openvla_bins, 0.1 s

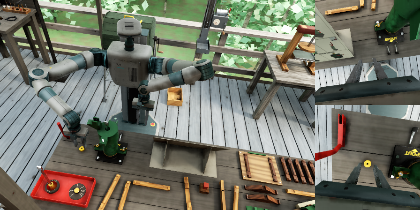R -480 252 1307, -8 69 72, 99 16 -5, 46. L -99 112 1339, -11 82 56, -99 -16 4, 40. Base. Camera 1206, 8 -69 -72

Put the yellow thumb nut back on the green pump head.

127 132 133 128 128 128 90 128 128 128 128 128 128 80 128 128 128
